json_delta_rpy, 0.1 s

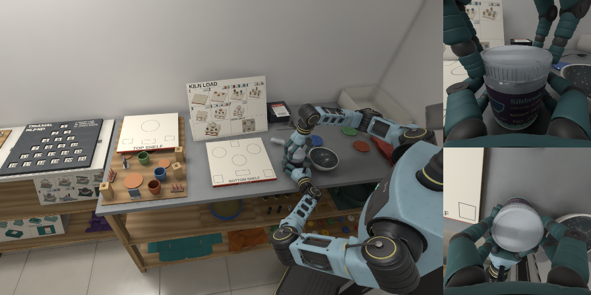R 436 -210 104, -1 0 -100, -45 -89 0, 69, tips 18 -42 131, 19 43 131, -19 44 131, -19 -43 131. L 434 -212 52, 67 -74 -9, -74 -67 0, 75, tips 18 44 130, 19 -48 131, -19 -48 132, -19 44 131. Base. Camera 263 621 918, 41 -57 -72, -80 -60 2

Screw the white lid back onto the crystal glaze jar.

{"right": {"grip": 0.48}, "left": {"grip": 0.54}}
